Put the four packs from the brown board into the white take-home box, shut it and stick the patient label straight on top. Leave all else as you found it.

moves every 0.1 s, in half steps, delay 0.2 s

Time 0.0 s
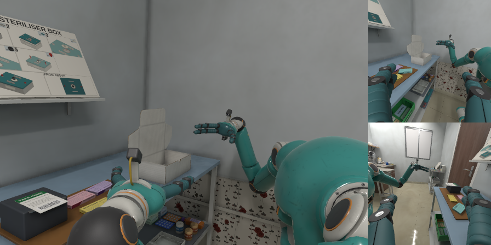C508 R530543473445506417417484554126t500425646i512574647m488574647e594607519 L487548365511507599599497489126t500575645i512426647m488426647e524604300

hold
R500496500 L500496500
R500488500e492492497 L500486500e503484494
R502476500e487482494 L502474500e505470489
R502464500e489472493 L502464500e507460491
R500456500500500502500e490460497 L500456500500500502500e505452493
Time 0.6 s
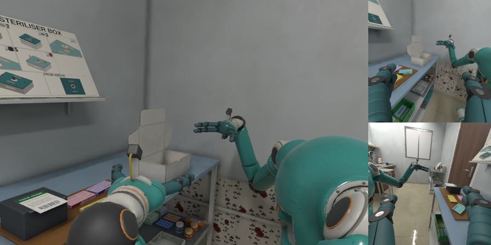C508 R531540473445506417417484554126t500425646i512574647m488574647e592605518 L487545365511507599599497489126t500575645i512426647m488426647e524601299

R500446500e488452502 L500446500e501444492
R502444500e486450504 L500444500e501444492
R502450500e490454499 L502450500e503450496
R500458500e496458497 L502456500e506454499
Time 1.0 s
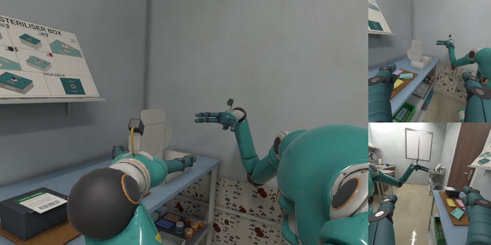C508 R531528473445506417417484554126t500425646i512574647m488574647e590595519 L487534365511507599599499489126t500575645i512426647m488426647e524589297

R500458500e497460494 L500458500e506454499
R502456500e497458494 L500454500e506450497
R502458500500500502500e499460494 L502456500500500502500e508452499
R502458500e501458494 L502458500e510452499
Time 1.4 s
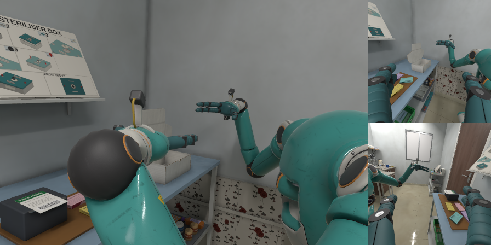C508 R531518473445506417417483554126t500425646i512574647m488574647e589586518 L488522365511507599599499489126t500575645i512426647m488426647e525578297

R502456500e499456494 L500456500e510450499
R502458500e501458492 L500458500e512450500
R500458502e503456492 L502458500e512450500
R500458500e505456489 L502458500e514448500
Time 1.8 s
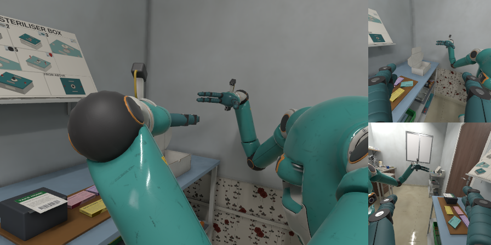C508 R532509473445505417417483554126t500425646i512574647m488574647e589576516 L488514365511507599599499489126t500575645i512426647m488426647e527568296

R502458500500502502500e506456487 L502458500e516446500
R502460500e508458487 L500460500e518446502
R500462500500500500500e509456489 L500462500e518446502
R498466500500500498500e511456489 L498468498e520448501
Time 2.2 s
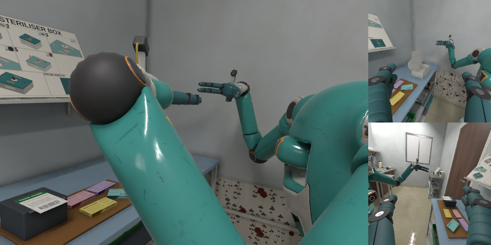C508 R532500473444505417418482554126t500425646i512574647m488574647e590567514 L488505365511506599599499489126t500575645i512426647m488426647e530556297

R496478501e516464484 L496480501e525452503
R494490501499500496500e518474486 L494494501500500498500e525464503
R492502501e513488494 L494506501499498496500
Re506498501 L494512501
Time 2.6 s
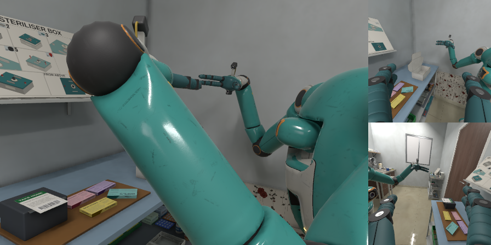C508 R531495473445506417417484554126t500425646i512574647m488574647e593559511 L488500365511506599599498489126t500575645i512426647m488426647e535546297

R498502502 L498504500498500498500
hold
R504496499502500500500
hold
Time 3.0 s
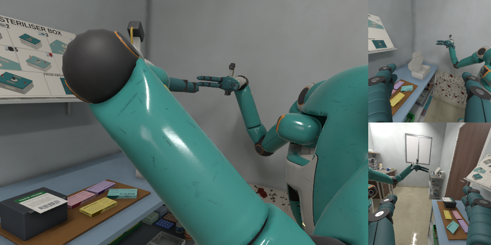C508 R530496474445506417417484554126t500425646i512574647m488574647e594559511 L487502365511507599599497489126t500575645i512426647m488426647e536546297

hold
R500496500
hold
hold
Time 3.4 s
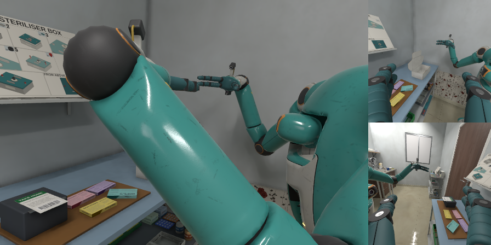C508 R530496473445507417417484554126t500425646i512574647m488574647e594559511 L487501365511507599599497489126t500575645i512426647m488426647e536546297

hold
R495518509500508498500t500504500i500496500m500496500 L490502517492498503500t500496500i500504500m500504500
R490540517501518496500t500512500i500488500m500488500 L478510535484496504500t500488500i500512500m500512500
R483564526503526494500 L466520553472494504500t500488500i500512500m500512500
R476582533505532491500t500510499i500489499m500489499 L458530562462492505500t500490500i500511500m500511500
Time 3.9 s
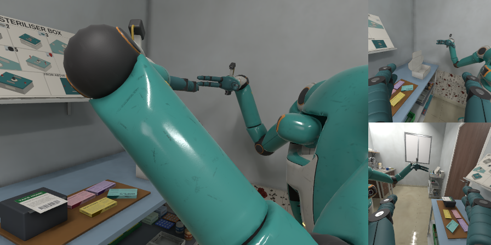C508 R529500475440508420420486559122t500430646i512569647m488569647e597562510 L485503369510513599600498491123t500571646i512431647m488431647e534544298

R473590538504536487500t500507499i500490499m500490499 L453540558458490505500t500493500i500511500m500511500
R470592536506538485500t500506500i500489500m500489500 L454548546456490506500t500494500i500511500m500511500
R466590535506540483500t500506500i500488500m500488500e544532462 L455556530454492506500t500494500i500511500m500511500
R464590533506540481500t500506500i500487500m500487500e532528464 L456562516454492506500t500494500i500511500m500511500
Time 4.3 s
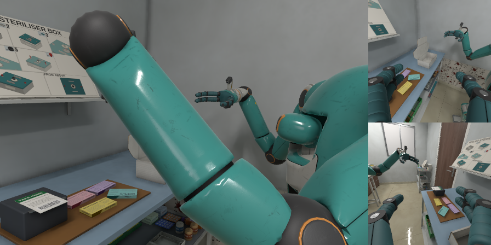C508 R523519483423517439437490577096t500441645i512555646m488555646e609570503 L475512381503542591600500497097t500559646i512445647m488445647e526533302

R460588531507538479500t500507500i500488500m500488500e523520473 L458570503456492504500t500493500i500504500m500504500
R457586528507538475500t500508500i500488500m500488500e510512483 L461578491456492504500t500492500i500504500m500504500
R454576522506538471500t500509500i500488500m500488500e493506491 L463578481454494504500t500492500i500503500m500503500
R452572518506536469500t500509500i500489500m500489500e473500497 L466584472454494502500t500498500i500505500m500505500
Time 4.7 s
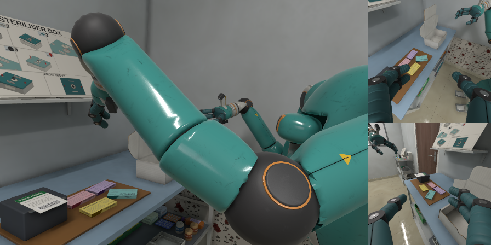C508 R515537490413530460457494590078t500447645i512542646m488542646e614575496 L467526383498566575600502501082t500553646i512453647m488453647e522526306

R449562515506532467500t500509500i500495500m500495500e454494504 L467584466458494503500i500502500m500502500
R447554509505530463500t500509500i500496500m500496500e437486510 L471582461462494503500t500498500
R446542503505526461500t500512500e419478514 L480564466470496502500t500493499i500505499m500505499
R447534499503524461500t500502500i500497500m500497500e409472514 L487544475478498501500t500485499i500511499m500511499
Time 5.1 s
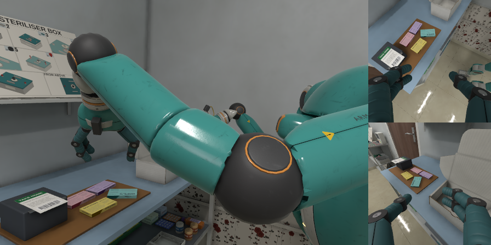C508 R505553494416552483479498598057t500458646i512532647m488532647e605574497 L460545376494586550600505504075t500549646i512457647m488457647e520523308

R453524496501520464500t500509498i500491498m500491498e413468511 L492526487488498502500t500499500i500501500m500501500
R461512495500514470500t500501500i500499500m500499500e430462517 Lt500503500i500495500m500495500
R479504497500508482500t500510499i500495499m500495499e461472513
Rt500501501i500504501m500504501e489490505 L502500500
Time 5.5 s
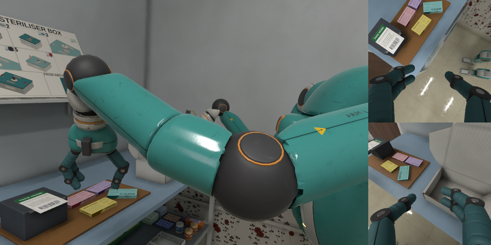C508 R493560494434575497496501600041t500468645i512526646m488526646e588567500 L457553371492592538600507504064t500542646i512461647m488461647e520523309

Li500498500m500498500
R500500498
Rt500499500 B501500499
B505498492
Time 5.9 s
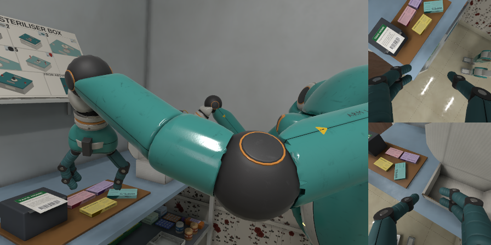C508 R493560494436577498498501600042t500469645i512529646m488529646e586565501 L457553371492592538600507504072t500545645i512456646m488456646e520523309

B514495478
B525492462
R495504505500500500500 B534488448
B540485438
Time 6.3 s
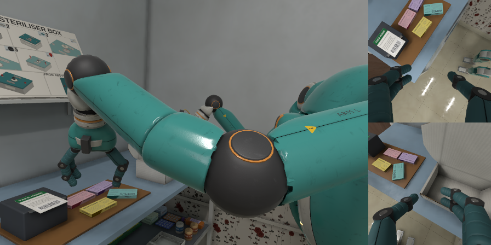C508 R494560500435576501502500600043t500469645i512530647m488530647e587565504 L453553379493592538600507500072t500545645i512456646m488456646e510523317

B544484432
B545483430
B544483432
B540485437
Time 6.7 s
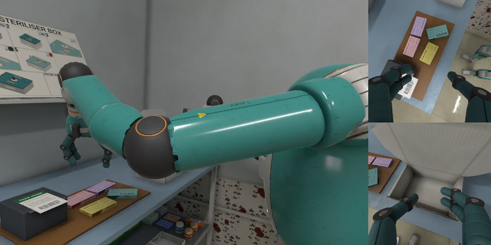C508 R500560530437576513521500598043t500469645i512530647m488530647e593566516 L437553419501592539598507481072t500545645i512456646m488456646e480523348

B534488447
L504496498500500500500 B525491460
L501496496 B515495475
B506498490
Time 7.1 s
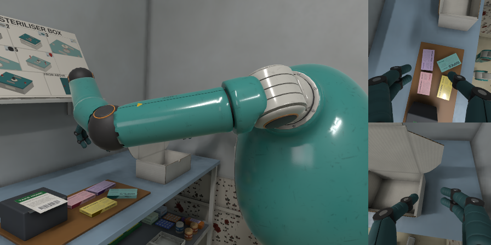C508 R510561556440577524538501593043t500469645i512530647m488530647e599566525 L428554458508592538593506464072t500545645i512456646m488456646e460523378

hold
hold
R500500500
hold
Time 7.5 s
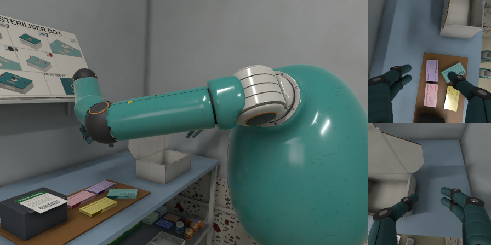C508 R513560560441576526541500591043t500469645i512530647m488530647e600566526 L428553464509592537592506461072t500545645i512456646m488456646e459523381

hold
hold
L500504500
L500528502
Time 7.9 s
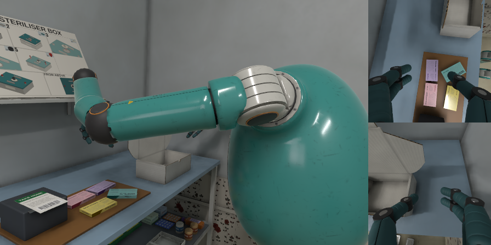C508 R513560560441576526541500591043t500469645i512530647m488530647e600566526 L428553464509592537592506462072t500545645i512456646m488456646e459523381

L500554502
L500562502
L500556502498498500500
L500536502
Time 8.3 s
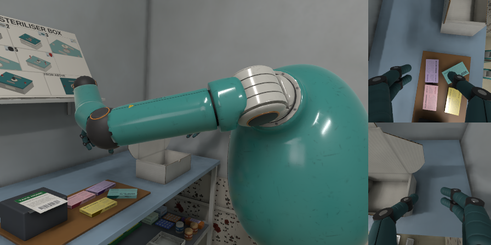C508 R513560560441577526541500591043t500469645i512530647m488530647e600566526 L428562464509592537592506461072t500545645i512456646m488456646e460527380

L500518502
hold
hold
hold
